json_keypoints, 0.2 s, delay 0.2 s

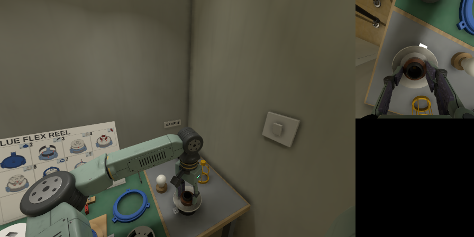R 512 -317 59, 0 0 -100, 97 23 0, 54. Base. Camera 230 -56 534, 74 -56 -37, -60 -80 0
{"arm": {"points": [512.3, -316.8, 179.4, 475.9, -325.0, 59.5, 548.0, -308.0, 59.3]}, "base": [0.0, 0.0, 0.000]}

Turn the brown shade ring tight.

{"arm": {"points": [512.3, -316.9, 179.6, 477.9, -317.8, 59.7, 546.3, -315.3, 59.6]}, "base": [-0.1, 0.2, 0.000]}
